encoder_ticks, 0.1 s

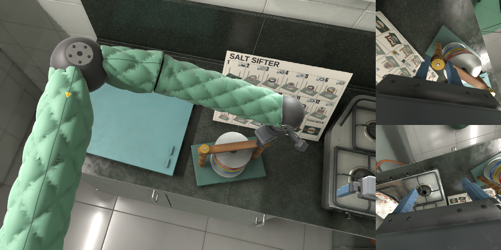R joints 102 82 -102 131 -89 89 -131, 548 -424 304, 0 0 -100, 0 100 0, 110. L joints 97 11 -108 98 94 -72 129, 688 -169 207, 0 0 -100, -69 72 0, 39. Torso joints 805. Camera 333 3 1088, 37 9 -93, 24 -97 0
3206,2977,886,3540,1030,3055,562,110,3153,2171,816,3168,3121,1229,3520,39,805

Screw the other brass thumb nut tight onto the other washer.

3207,2977,887,3540,1031,3056,561,110,3162,2168,807,3167,3130,1238,3812,39,804
